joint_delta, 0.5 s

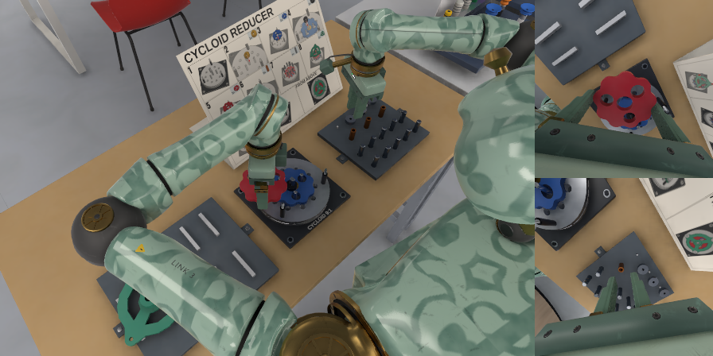R joints 102 36 -87 97 129 -114 19, 520 -163 117, 0 0 -100, 98 -18 0, 25. L joints 103 35 -90 113 -123 111 101, 445 125 110, 1 1 -100, 86 -51 0, 99. Torso joints 272. Base. Camera 66 308 754, 50 -25 -83, -48 -88 -2

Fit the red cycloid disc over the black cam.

L456381516444458508694494 B500500500
